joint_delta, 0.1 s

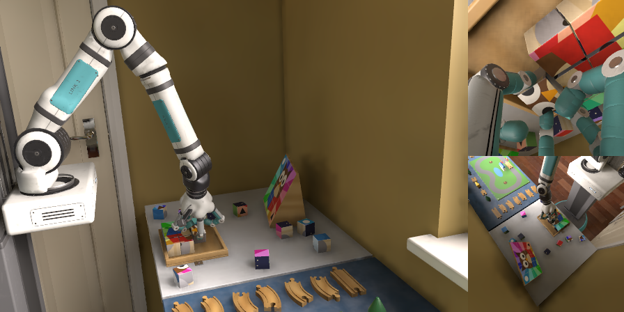R joints 6 31 130 51 30 -142, 448 59 59, 2 40 -92, 2 92 40, 36, tips 0 -31 147, 26 -8 108, 13 20 147, -13 20 147, -25 -8 108. Torso joints 632. Base. Camera 258 -1185 631, 24 93 -27, 96 -26 -6

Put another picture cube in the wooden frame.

R497505504515493485485t500513495i500500500m498492497r503491496l500500500 B500500500
